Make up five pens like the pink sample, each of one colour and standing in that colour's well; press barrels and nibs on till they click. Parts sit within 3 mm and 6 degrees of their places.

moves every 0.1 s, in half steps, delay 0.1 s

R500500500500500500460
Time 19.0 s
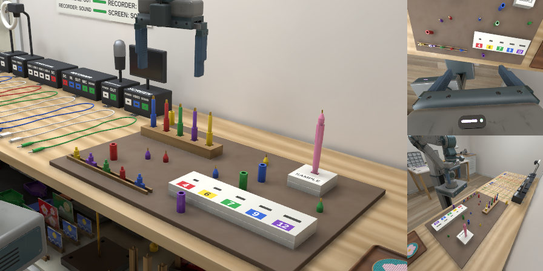C521 R487551469501600500590500456110e434493398

R495514502500500500460
R489536507500502500460
R481564512500506500464
R474586518500510500500
R469598520500514500500
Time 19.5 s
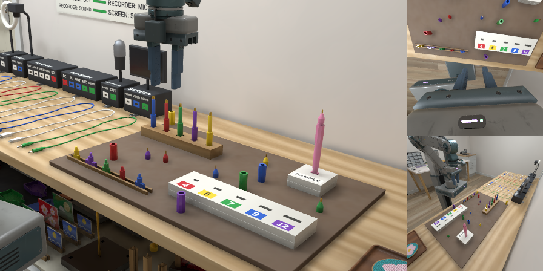C521 R483564471501600500588500452034e434492399

R469600520500516500500e516502515
R469600520500516500500e523504519
R468600522500516500500e526506527
R468598522500516500500
R470596518500514500500
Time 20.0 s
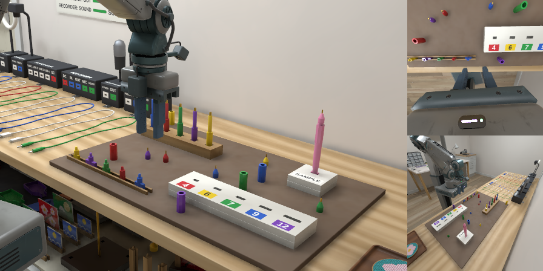C521 R475591477500600500580500440034e440494405

R473580515
R481558512502504501500
R489534507
hold
hold
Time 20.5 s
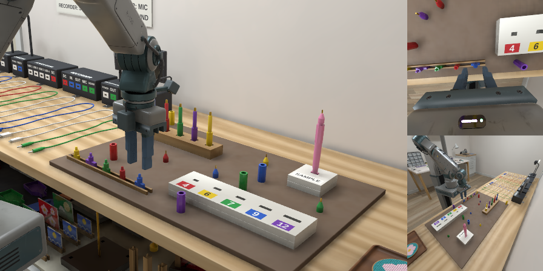C521 R470604480500600500577500436034e446496411

hold
R500500500
R500504500
R500518500
R503530499498500499500
R503536499
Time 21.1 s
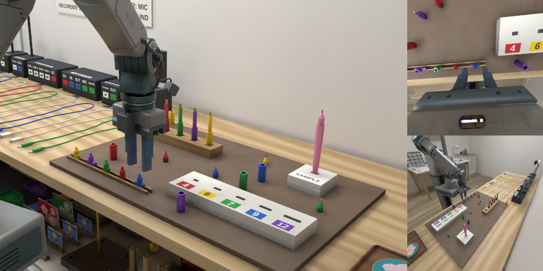C521 R470607480500600500577500437034e448497412

R500532500
R500520500
R500510500
hold
hold
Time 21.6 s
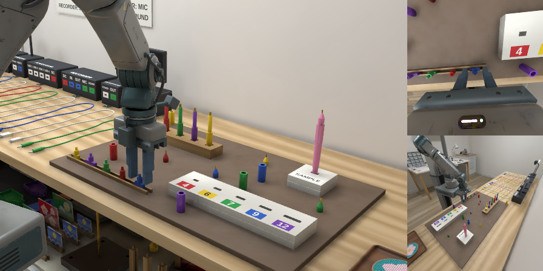C521 R471613479500600500577500437034e451499414

R500500500500500500466
hold
hold
hold
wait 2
R501476498
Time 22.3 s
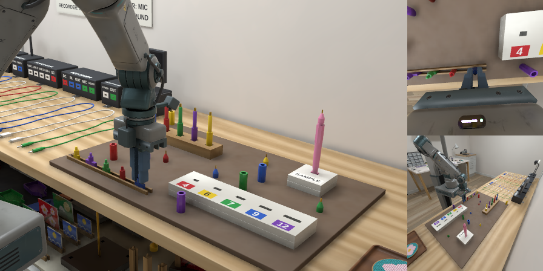C521 R471613479500600500577500437010e451499414

R506452496
R531440486
R560444476
R584464465
R594484460
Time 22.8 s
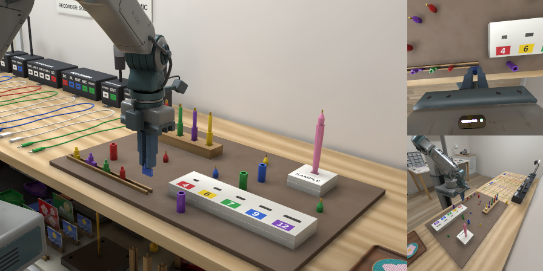C521 R479600476500600500577500437010e447498406

R599496458
R600498456
R598498456
R598500456
R599500458
